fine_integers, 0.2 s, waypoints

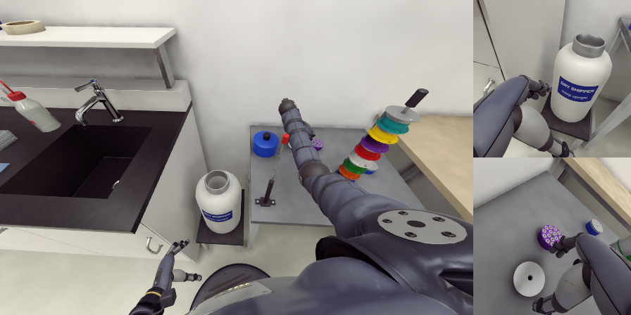R 576 -546 504, 2 -3 -100, -34 -94 2, 80, tips 15 -1 124, 24 95 126, 6 94 125, -10 40 66, -21 39 59. L 262 80 432, 11 -63 -77, -98 -18 0, 96, tips 15 12 123, 21 -106 124, 4 -106 125, -13 -107 122, -28 -104 102. Base. Head -21 49. Camera 124 -28 1058, 61 -24 -75, -36 -93 0
57552,-54600,50431,30664,-5351,343,8042,1532,-102,12413,2357,9450,12554,637,9429,12517,-981,4033,6603,-2140,3922,5943,26190,8031,43167,19990,-16672,7232,9600,1505,1199,12309,2111,-10567,12423,400,-10621,12530,-1255,-10690,12154,-2815,-10438,10222,0,0,0,-3678,8533

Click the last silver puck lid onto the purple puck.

58789,-54635,50414,30849,-5103,-29,8028,1538,-93,12416,2354,9469,12551,631,9477,12510,-984,4035,6613,-2117,3923,5949,26152,8041,43259,19978,-16672,7247,9600,1503,1198,12309,2112,-10566,12424,400,-10619,12530,-1257,-10691,12154,-2817,-10436,10223,16,-1,6,-3675,8534
